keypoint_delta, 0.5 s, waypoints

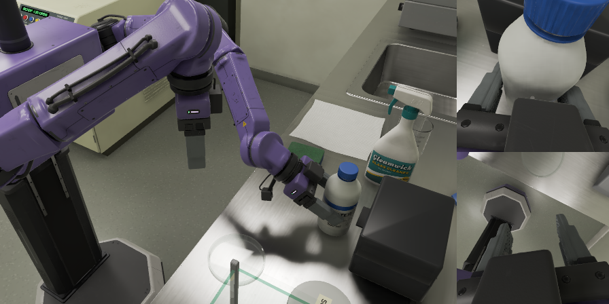R -56 424 512, 0 100 0, 12 0 -99, 61. L 240 635 571, 81 51 -30, -35 0 -94, 71. Camera 708, 0 65 76, 100 0 0

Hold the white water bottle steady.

R498500501501500501501500501 L498476500505498509498498491
